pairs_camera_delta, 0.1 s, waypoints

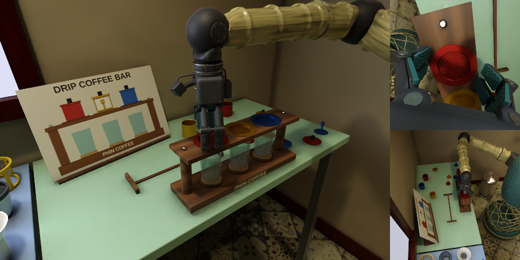R 35 11 566, 4 89 45, -8 -44 89, 94. Camera 433, -3 -89 -45

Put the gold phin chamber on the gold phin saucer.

position x=-5 y=-31 z=+7 rotation rx=+0.1 ry=-0.3 rz=-0.1 grip=-3
